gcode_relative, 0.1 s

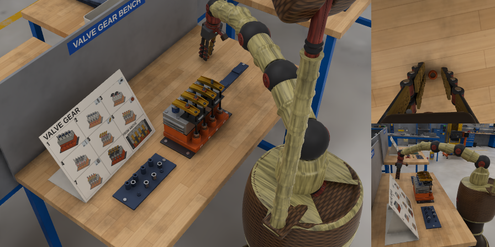R 827 -390 25, 18 0 -98, 0 -100 0, 33. Base. Camera -424 941 1451, 50 -47 -72, -70 -71 -2

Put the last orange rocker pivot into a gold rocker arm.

G91 G1 X0.0 Y0.0 Z0.0 A0.0 B0.0 C0.0 S9.8
